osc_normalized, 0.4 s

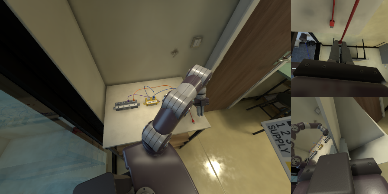R 467 -265 333, 43 88 -22, 72 -48 -49, 7. L 461 272 90, -9 -62 -78, 96 -26 9, 10. Base. Head 70 52. Camera -31 71 750, 21 58 -79, 94 -34 0

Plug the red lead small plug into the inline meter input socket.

[0.000, -0.002, -0.001, 0.000, 0.000, 0.000, 1.00, -0.214, 0.214, 0.230, 0.395, -0.319, 0.090, 0.99, 0.000, 0.000, 0.000, 0.000, 0.000]
